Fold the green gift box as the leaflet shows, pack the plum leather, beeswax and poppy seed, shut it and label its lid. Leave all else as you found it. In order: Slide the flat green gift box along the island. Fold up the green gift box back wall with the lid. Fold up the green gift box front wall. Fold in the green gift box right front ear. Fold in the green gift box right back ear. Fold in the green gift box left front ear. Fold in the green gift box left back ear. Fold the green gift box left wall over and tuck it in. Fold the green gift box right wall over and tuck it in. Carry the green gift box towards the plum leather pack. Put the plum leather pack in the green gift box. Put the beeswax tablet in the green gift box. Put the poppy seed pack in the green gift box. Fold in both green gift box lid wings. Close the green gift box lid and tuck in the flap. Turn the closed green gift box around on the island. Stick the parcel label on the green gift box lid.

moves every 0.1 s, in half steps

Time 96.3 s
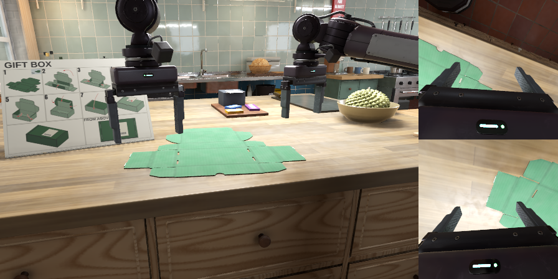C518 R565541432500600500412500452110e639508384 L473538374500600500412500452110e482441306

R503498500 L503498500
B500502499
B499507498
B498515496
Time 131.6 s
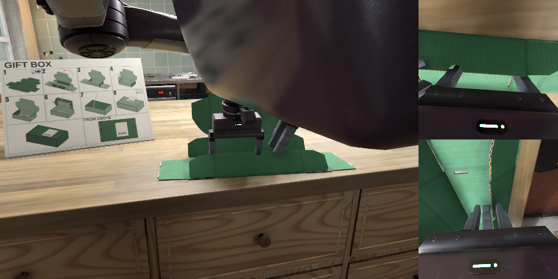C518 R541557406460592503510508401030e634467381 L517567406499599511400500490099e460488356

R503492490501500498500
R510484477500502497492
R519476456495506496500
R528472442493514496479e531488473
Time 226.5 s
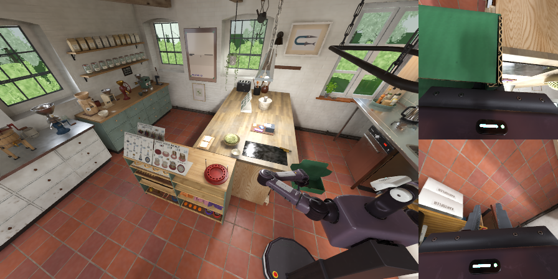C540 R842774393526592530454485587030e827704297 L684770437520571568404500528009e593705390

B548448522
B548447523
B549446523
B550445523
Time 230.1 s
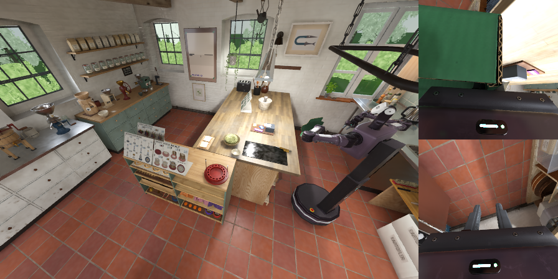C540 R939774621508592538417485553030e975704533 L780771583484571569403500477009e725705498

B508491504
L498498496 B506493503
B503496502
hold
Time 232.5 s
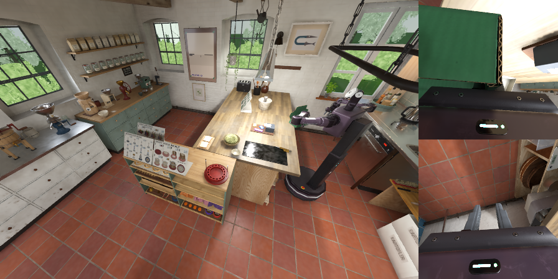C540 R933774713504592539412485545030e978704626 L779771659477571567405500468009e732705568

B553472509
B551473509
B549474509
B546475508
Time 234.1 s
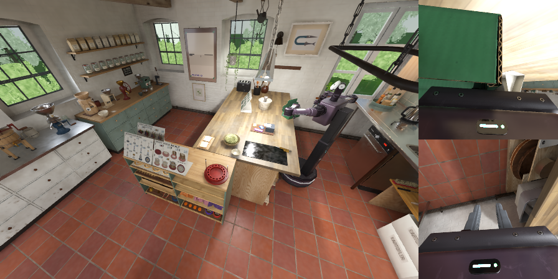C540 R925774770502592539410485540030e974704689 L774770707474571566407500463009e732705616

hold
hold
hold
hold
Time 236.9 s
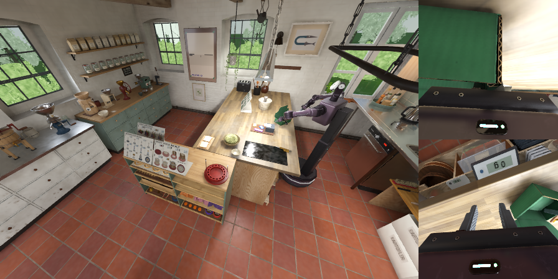C540 R846778738453587515449487415042e953701719 L755799709467571562412500453009e733713609

R431500468504464500500 L500512498
R431502468504464500500 L500512498
R431500470504464502500 L502510498
R433500471502466502500e432498535 L502510498
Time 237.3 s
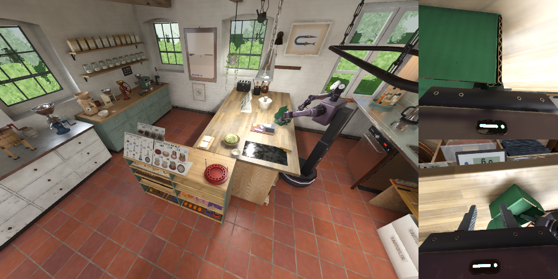C540 R830779731450587503474489404046e940702728 L755801709467572561412500453009e733714610

R442502474502470500500e441494528
R456502481502476500500 L502510498
R475498489502488500500
hold
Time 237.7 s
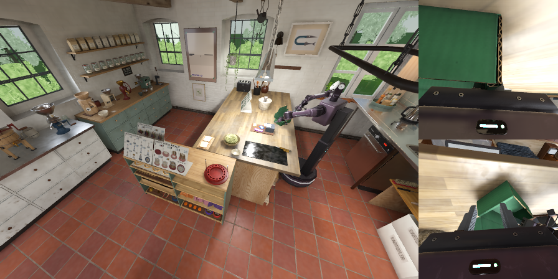C540 R822779728450587497488490401046e930701732 L755801709468573560412500453009e733715610

hold
R502500498
L502508498506500503521
L500506500
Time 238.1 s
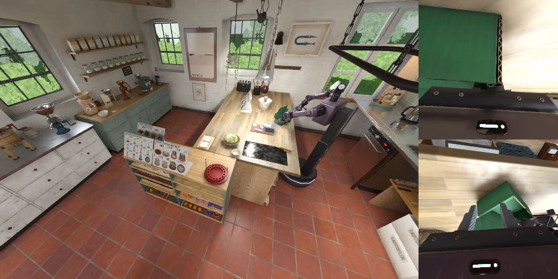C540 R823779728450587498488490401046e930701732 L755801709468573561412500452009e733715610

L500502500504500502500
L503494494500504502500
L507482489496510498500
L510468483488514495500
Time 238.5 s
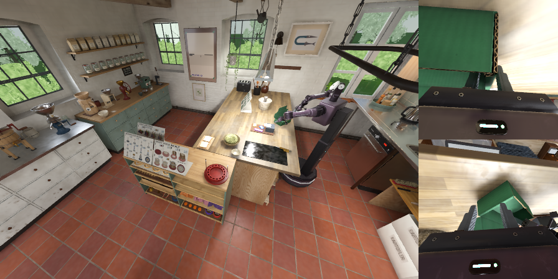C540 R822779728450587498488490401046e930701732 L755799708472575559410500457030e733714608

L512458479483516492500e495472489
L512456479481518490500e498466496
L508454483481518490500
L504454484479518490500
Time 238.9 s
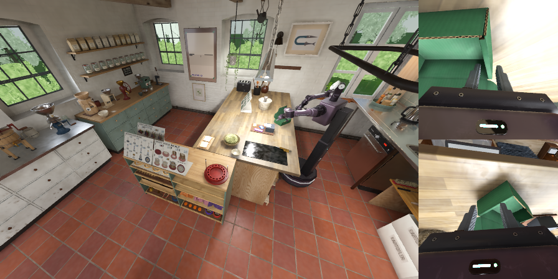C540 R822779728450587498488490401046e930701732 L757789704485585551405502470030e732707605

L496454481479516490500
L463458470483500492500
L430464458488484495500
L413470450492476495500
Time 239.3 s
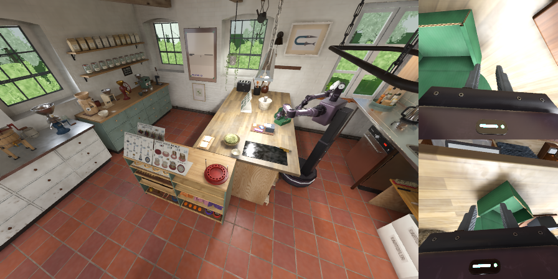C540 R823779728450587498488490401046e930701732 L750782698490590542405504468030e732703600

L411474450492476495500
L413478450490476495500
L413480452490476495500
L412484454490476497500
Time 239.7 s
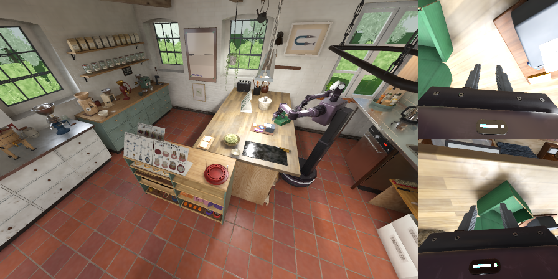C540 R822779728450587498488490401046e930701732 L727777686486593533414505449030e733702591

L415488453492476497500
Re496500500 L415490451492474495500e503490490
L415492451492476495500
L413494452492476497500
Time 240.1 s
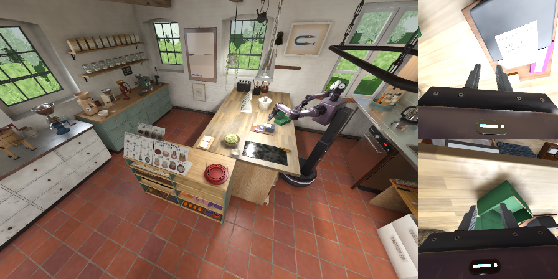C540 R822779728450587498488490401046e930700732 L708775676485596525425505434030e734700587

L415496453490476497522
L416496455490476497500
L416498455492476495536
L415502453492476495500
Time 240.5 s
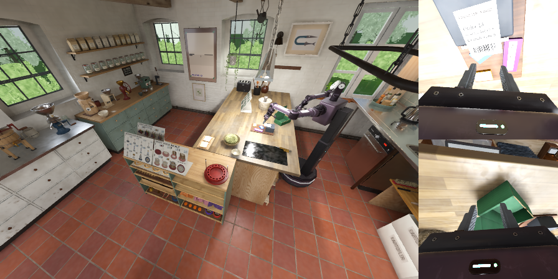C540 R822779728450587498488490401046e930700732 L688775665485598516439503421054e734700589

L417504453492476497500
L430508460492480499500
L449508470494486499500
L474504483496492500500
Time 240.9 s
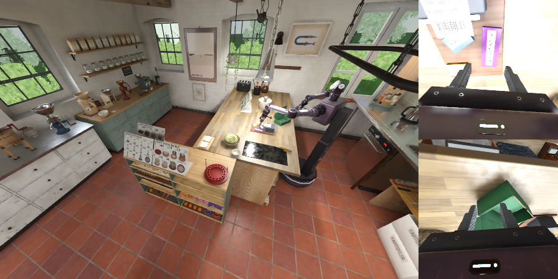C540 R822779728450587498488490401046e930700732 L675777658485598510449501414066e732701596

hold
hold
hold
Le501494506
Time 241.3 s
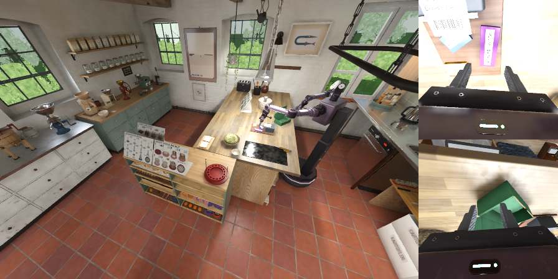C540 R822779728450587498488490401046e930700732 L674777657485599509450500413066e732701596

hold
L502508500
L504528500
L504546498
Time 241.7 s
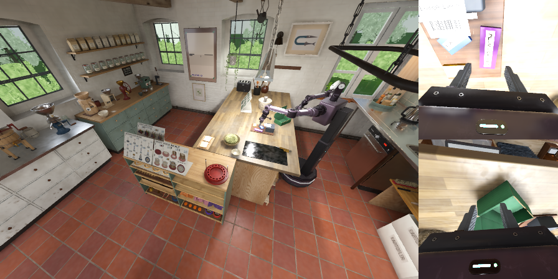C540 R822779728450587498488490401046e930701732 L674781658485599508450500413066e732701597

L504556498
L504556498
L504550500
L504544500
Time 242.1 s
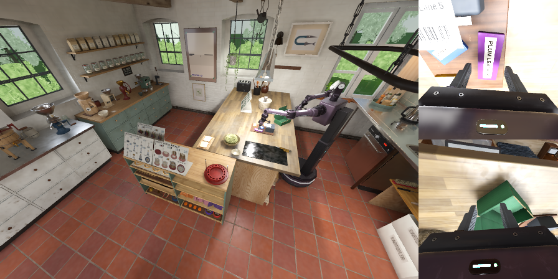C540 R822779728450587498488490401046e930701732 L674794658485599508450500413066e732704598

L502538498
L502530496
L504522498
L504512500
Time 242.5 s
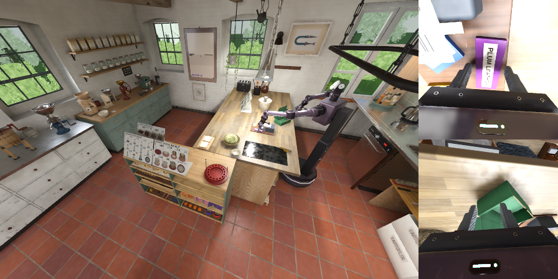C540 R822779728450587498488490401046e930701732 L674800658485599509450500413066e732707600

hold
L504498498500498500500
L504498498500498500477
hold
hold
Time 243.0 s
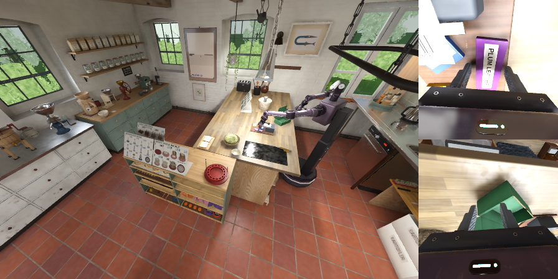C540 R822779728450587498488490401046e930701732 L674801658485599508451500413066e732707600

hold
hold
hold
L502496498
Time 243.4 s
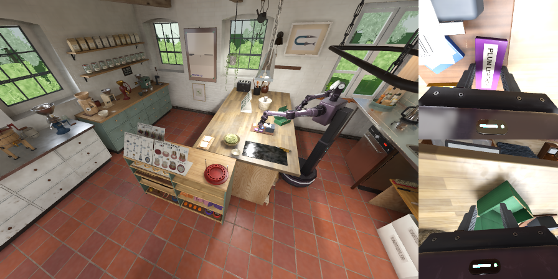C540 R822779728450587498488490401046e930701732 L674801658485599508451500413049e732707600

L502490498
L504480498500500500492
L504462498e500486498
L502452498e500480500
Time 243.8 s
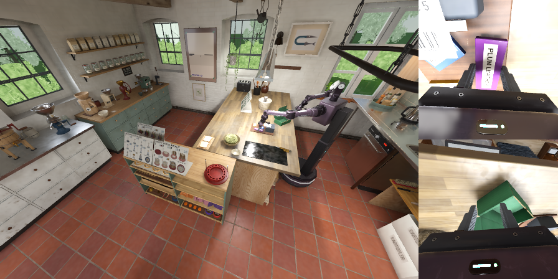C540 R822779728450587498488490401046e930701732 L674797658485599508451500413049e732706599

L504464498
hold
hold
hold
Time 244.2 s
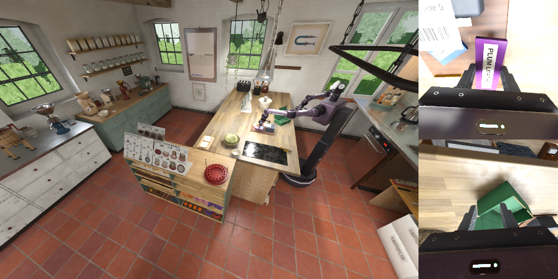C540 R822779728450587498488490401046e930701732 L674793658485599508451500413049e732704599

hold
hold
L504496500
L506494503
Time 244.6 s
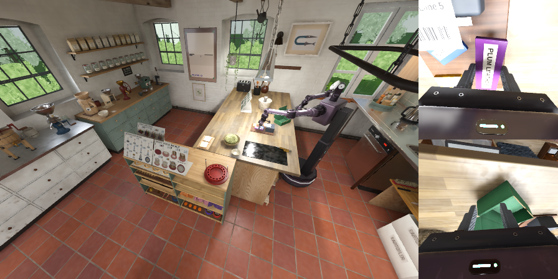C540 R822779728450587498488490401046e930701732 L674793658485599508451500413049e732704599

hold
L506496501
hold
hold
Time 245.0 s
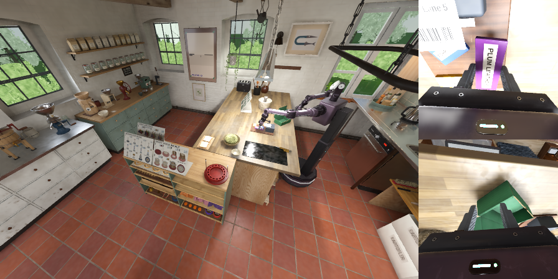C540 R822779728450587498488490401046e930701732 L674792658485599508451500413049e732704598

L502472498502512500500
L502448498502524500500
L506436499500534500500
L512436501500540502500
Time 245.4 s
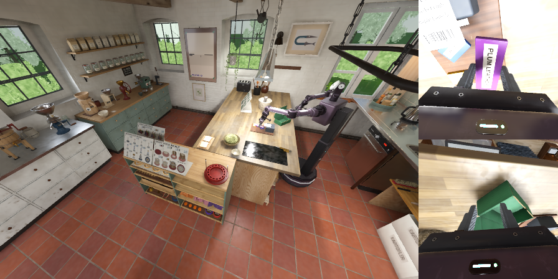C540 R822779728450587498488490401046e930701732 L675782658487598512434501425049e732701596

L535444514500544502500
L562456525498544500500
L575470532498544500500
L581484533500544500500
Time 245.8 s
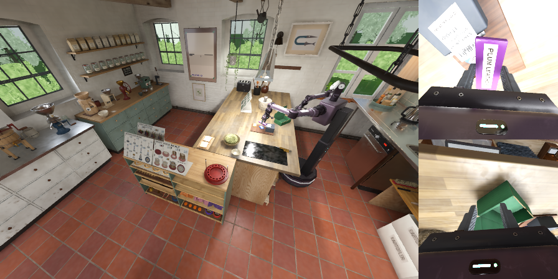C540 R822779728450587498488490401046e930701732 L685774663490598515415499447049e733699592

L579494533500542500500
L575500530500544498500
L573502532500544498500
L573502532500544500500e499494512
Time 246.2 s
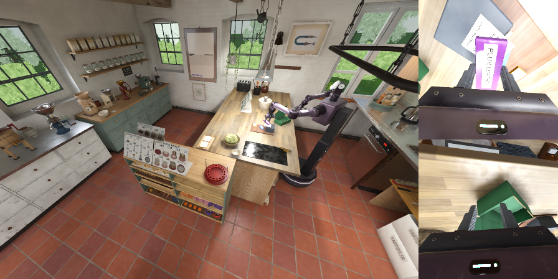C540 R822779728450587498488490401046e930701732 L703774671497598517402500482049e733700591

L575502532500544500500e497492514
L575502532500544500500
L575506530500544500500
L575506532500542500500
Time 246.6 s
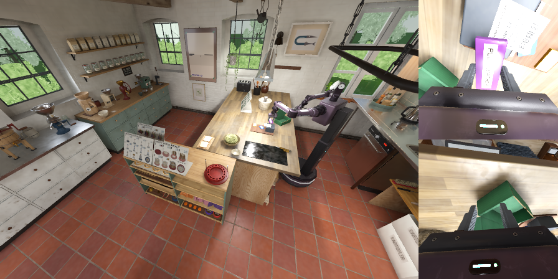C540 R822779728450587498488490401046e930701732 L719776678502599517401499516049e733699594

L573506532500542500500
L575508532500544500500
L575508534500544500500
L575508534500544500500e497492546
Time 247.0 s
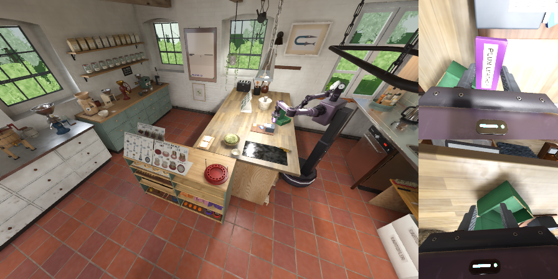C540 R822779728450587498488490401046e930701732 L735778686507599515412499547049e732699601

L577508534500544498500
L577508534500544500500
L577510534500544500500
L577510536502542500500
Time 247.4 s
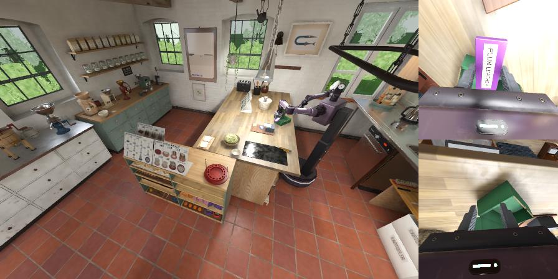C540 R822779728450587498488490401046e930701732 L749780693512599512430500571049e732698613

L577512536502542500500
L576512538500540500500e514494572
L580512543500526500500
L580516545500510500500
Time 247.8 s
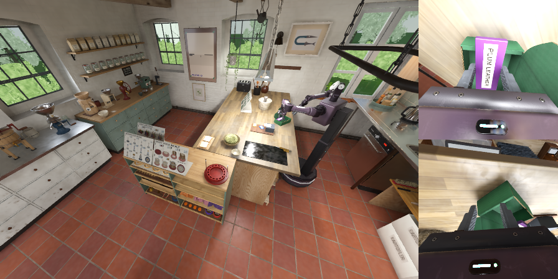C540 R822779728450587498488490401046e930701732 L768784704515599508452500588049e735698627

L572524540
L557534530
L540550518
L525560511
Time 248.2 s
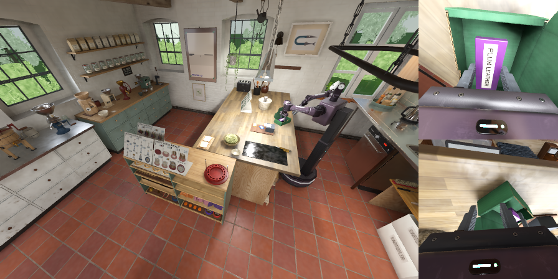C540 R823779728450587498488490401046e930701732 L780793710515599508452500588049e739703639

L512556503
L504544500
L502532498
L500522498500500500513
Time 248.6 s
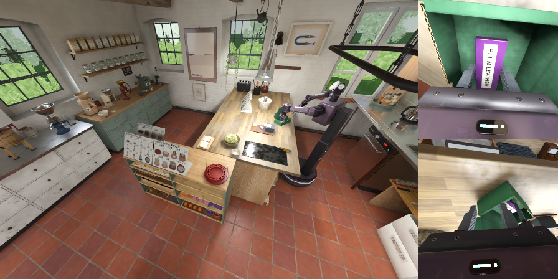C540 R823779728450587498488490401046e930701732 L781803711515599508452500588049e741708642

L500512498
L500502498
hold
hold
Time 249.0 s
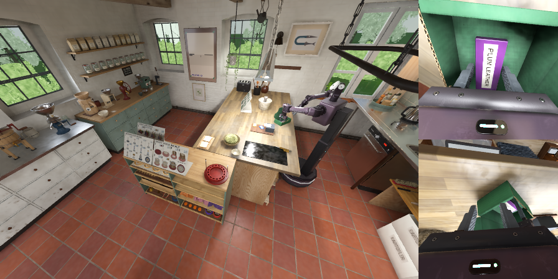C540 R823779728450587498488490401046e930701732 L781804711515599508452500588062e741709642

R500498498
hold
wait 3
L498500498
hold
